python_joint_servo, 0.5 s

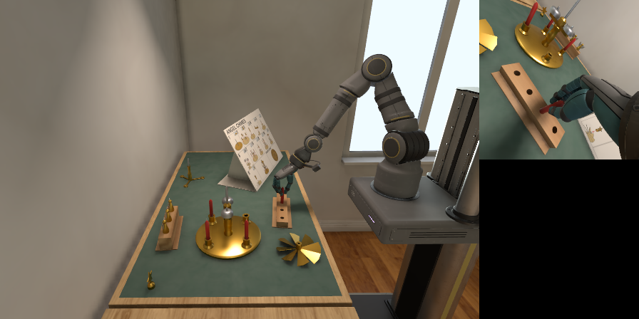R joints 73 30 49 134 -19 -5 -23, 422 -95 875, 0 0 -100, 99 14 0, 4, tips 13 30 104, 20 46 105, 6 48 105. Torso joints 573. Base. Camera 574 823 1414, 1 -92 -40, -100 -1 -1
arm.servo_j([1.278, 0.525, 0.862, 2.345, -0.325, -0.079, -0.404])
arm.gripper.move(0.004)
arm.move_thumb(0.013, 0.030, 0.104)
arm.move_index(0.020, 0.046, 0.105)
arm.move_middle(0.006, 0.048, 0.105)
torso.move(0.573)
base.move(0.000, 0.000, 0.000)

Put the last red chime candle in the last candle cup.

arm.servo_j([1.283, 0.421, 1.052, 2.222, -0.281, 0.130, -0.298])
arm.gripper.move(0.000)
arm.move_thumb(0.014, 0.040, 0.101)
arm.move_index(0.018, 0.041, 0.104)
arm.move_middle(0.004, 0.042, 0.103)
